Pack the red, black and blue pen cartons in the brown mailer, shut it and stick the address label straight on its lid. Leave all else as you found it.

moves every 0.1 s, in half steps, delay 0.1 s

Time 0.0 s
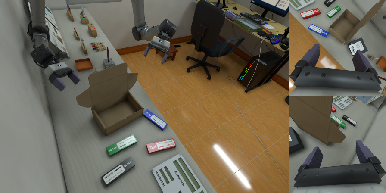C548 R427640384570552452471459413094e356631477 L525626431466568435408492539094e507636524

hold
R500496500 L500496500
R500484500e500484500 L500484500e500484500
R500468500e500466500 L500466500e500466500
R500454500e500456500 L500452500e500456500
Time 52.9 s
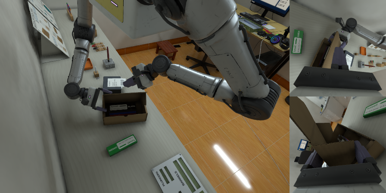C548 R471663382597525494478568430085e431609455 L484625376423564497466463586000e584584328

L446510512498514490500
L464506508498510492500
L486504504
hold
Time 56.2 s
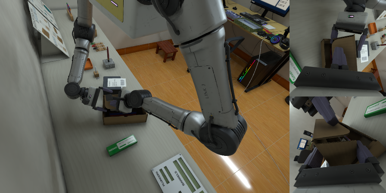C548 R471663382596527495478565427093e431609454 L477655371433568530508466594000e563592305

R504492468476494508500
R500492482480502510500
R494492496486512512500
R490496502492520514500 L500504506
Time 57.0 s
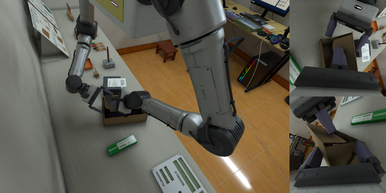C548 R469662377586543473453548425094e433608464 L477657371433568531509466594000e563593306

R492516492506524514500 L502534492
R494522488504520512500 L504542490
R496524488504514510500 L504544490
R498524488502508510500 L502536490
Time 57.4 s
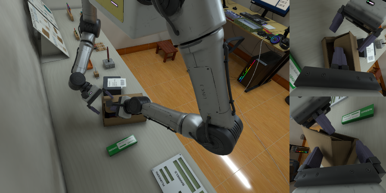C548 R468666375577552463438545436094e437607466 L478666368433568531508466594000e563594307

R500520490500504510500 L502526492
R500516492498502508500 L500516496502502500500
R500512494498502508500 L500506498
L498500500
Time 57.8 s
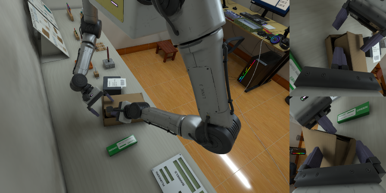C548 R468668374574555462436543436094e438608465 L478669366434568531509466594000e562594307

R500506496
hold
hold
L500494498
R500506496 L502488492500500500510
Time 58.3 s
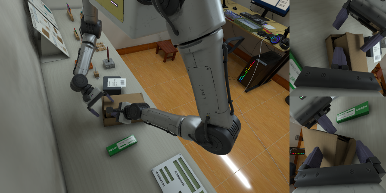C548 R468668374574555462436543436094e438608465 L478669366434568531509466594000e562594307

R502512494496496504500 L504482490496502502507
R504516492496494506500 L504476492494504506510
R504522492496492508500 L506468496488508508500
R504526494496492508500 L508460504480512510511
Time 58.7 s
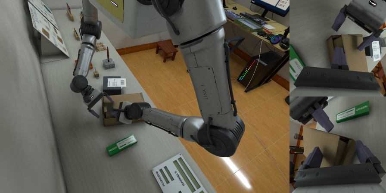C548 R468671373574557464437540434094e438609462 L479664364433568530513471595004e564591304

R502528494496494506500 L508456514474514514500
R502522496498496504500 L508454524472516514511
L506454530472518514500
R498498502 L506454528470518514504
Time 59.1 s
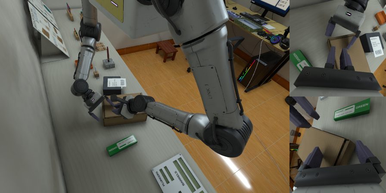C548 R469675372574558466438538431094e438610459 L481655367430567525524489596017e567590304

R494476504 L508464534470516514500
R492456506498498502486 L508476542470516514504
R490444508496494502500 L510490552470516512500
R490442510496490502473 L512502556468516512505
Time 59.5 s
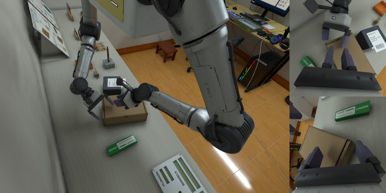C548 R468669372573559466438536430094e436608463 L483649375426564520536513592025e568591310

R492454514494482502500 L514510560468514512500
R494470518492476502465 L514516564470514510504
R496484518488470502500 L514518564470514510500
R496492520486466504469 L514520564468514510504
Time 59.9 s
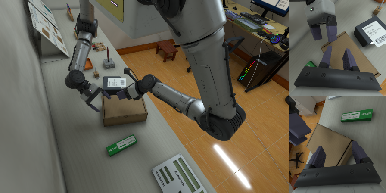C548 R466660376576559473448531421066e430607465 L486651388423562513544537582034e568596322

R498498522486464504500 L516518564468514508500
R498498522486462502474 L516518564466514506504e486518558
R496498522486462502500 L516518564466514506500
R496498522486464502479 L514520564466514506504
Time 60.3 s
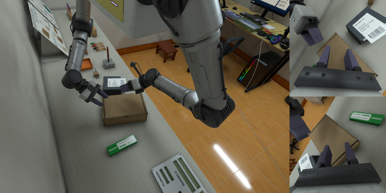C548 R465659381580559490474519405026e424606463 L489656403419559506549561563042e566599335

R496498522486464500500 L514518564468514506500
R498498522486464500482 L516518564468512504504
R494496520486464500500 L516518564466512504500
R496496522486464498500 L514518566464512504504
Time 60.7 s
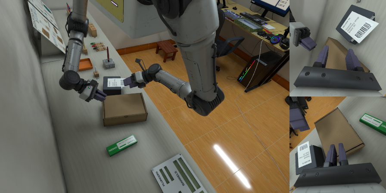C548 R465659385581559503496510401000e420605460 L492659415418557500551574544050e563601350

R496498520488468498500 L514518564464512502500
R498498516490472498500 L514518562466512500500
R498498512492480498500 L514516556470510500500
R498498508494488500500 L512514548474508500500
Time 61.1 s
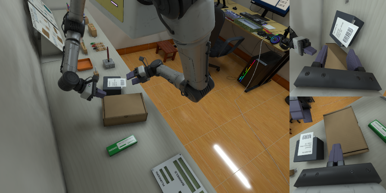C548 R464658389579559516519502402000e417605458 L495663428416554493552583519054e559601365

R500500504498494500500 L508510534482506500500e478500538
R500500500 L506506520488504498500
L502504508
hold
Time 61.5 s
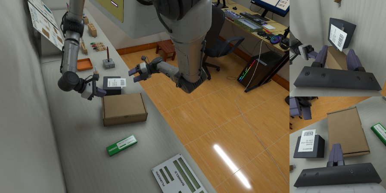C548 R464658389579559518523500403000e416605458 L497665434416553489552585507054e556600371

hold
hold
L492510498
L482520496
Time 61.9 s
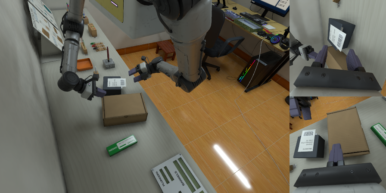C548 R464658389579559518522500403000e416605458 L497665435416553489553585507054e555600371

L466530494
L456534494
L454528494
L458516494
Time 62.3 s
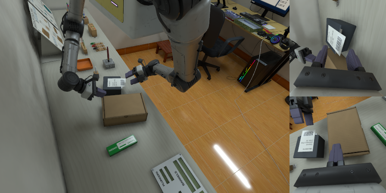C548 R464658389579559518522500403000e416605458 L490671434416553489553585507054e548603373

L470510494500498500500
L480504496
L490500500
hold
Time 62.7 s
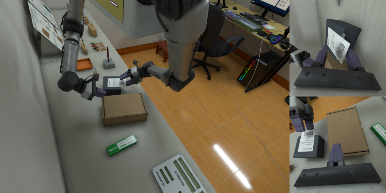C548 R464658389579559518522500403000e416605458 L483673433416553489552585507054e545603374

hold
L500500500500500500460
L500500500500500500460
L500500500500500500460
hold
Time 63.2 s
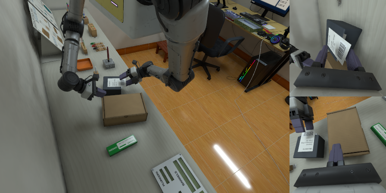C548 R464658389579559518522500403000e416605458 L483673433416553489552585507045e545603374

L500500500500500500460
L500500500500500500464
hold
hold
